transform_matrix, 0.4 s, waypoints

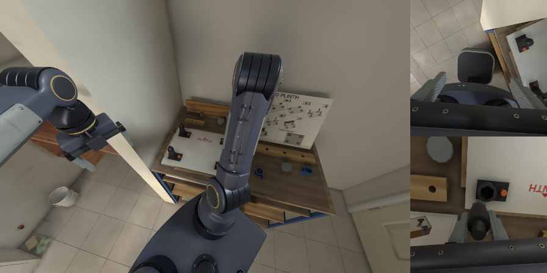R 255 -545 125, 1 0 -100, 77 64 0, 32. L 377 -15 366, 0 0 -100, 0 -100 0, 110. Base. Head -46 52. Camera 24 -57 727, 42 -44 -79, -73 -69 0
right matrix: -0.644 0.765 0.006 0.255 0.765 0.644 -0.002 -0.545 -0.006 0.003 -1.000 0.125; gripper: 0.032
left matrix: 1.000 0.000 -0.002 0.377 0.000 -1.000 0.002 -0.015 -0.002 -0.002 -1.000 0.366; gripper: 0.110
base: 0.000 0.000 0.000
head: -0.811 0.909

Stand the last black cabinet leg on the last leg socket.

right matrix: -0.644 0.765 0.006 0.256 0.765 0.644 -0.004 -0.513 -0.007 0.002 -1.000 0.116; gripper: 0.025
left matrix: 1.000 0.000 -0.001 0.377 0.000 -1.000 0.001 -0.015 -0.001 -0.001 -1.000 0.366
head: -0.810 0.908
